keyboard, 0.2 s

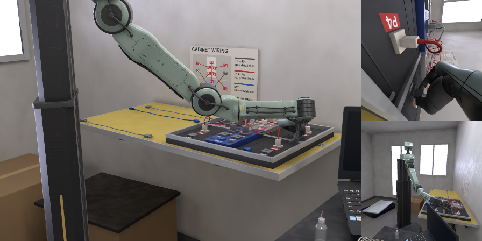R 455 481 1698, 56 59 58, -66 -10 74, 8, tips 16 37 147, 22 73 150, 8 54 75, -13 51 67. Base. Camera 531, -1 24 97, 100 2 0

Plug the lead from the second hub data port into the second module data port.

> x8
